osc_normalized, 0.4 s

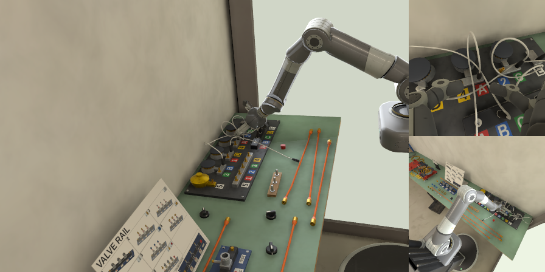R 777 -204 92, 66 -28 -70, -37 -93 2, 45, tips 0 -35 158, 30 124 157, 0 33 160, -30 122 159. Base. Camera 273 1548 1019, 33 -82 -46, -94 -32 -12

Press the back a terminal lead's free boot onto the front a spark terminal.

[-0.525, 0.223, 0.178, 0.190, 0.475, -0.115, 0.42, 0.000, 0.000, 0.000, 0.000, 0.000, 0.000, 0.000, 0.000, 0.000, 0.000, -0.046, 0.044, -0.002, 0.000, -0.001]
